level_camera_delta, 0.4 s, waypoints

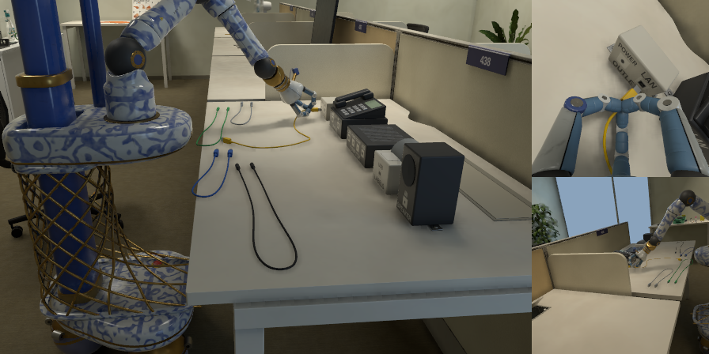R 162 408 1682, 65 66 37, 50 0 -87, 1, tips 0 -5 133, 6 5 131, -9 8 133. Base. Camera 1195, 0 37 93, 100 0 0

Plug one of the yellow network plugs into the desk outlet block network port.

R508500503499504501499t500509494i493495494m509492493 B500500500
